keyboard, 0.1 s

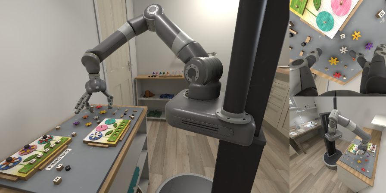R -286 303 729, -1 100 1, -94 -1 -35, 86, tips 0 -63 176, 30 119 162, 0 47 178, -30 124 157. Base. Camera 401, -2 32 95, 100 5 0

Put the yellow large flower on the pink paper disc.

> a4 f2 w21 e8 x18 thumb 0 3 0
